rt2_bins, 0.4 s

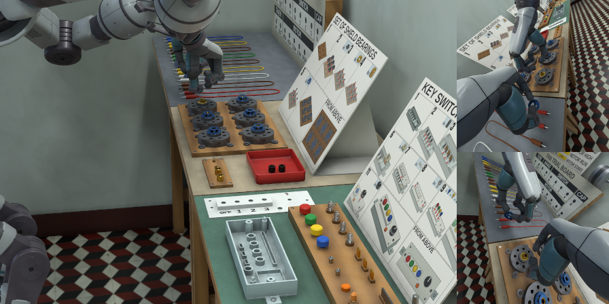R 609 -113 60, 0 1 -100, 86 51 0, 7, tips 24 39 133, 26 78 136, 9 54 93. L 624 32 62, 1 -1 -100, -36 93 -1, 6, tips 24 -38 134, 27 -73 136, 9 -55 82. Base. Camera -86 -1877 707, 36 84 -40, 92 -40 -1

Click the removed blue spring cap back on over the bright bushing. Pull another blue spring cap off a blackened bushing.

0 123 62 137 126 132 147 200 128 117 129 127 138 128 128 128 128 124 94 127 128 128 128 255 128 128 128 128 128 128 128 128 128 128 128 128
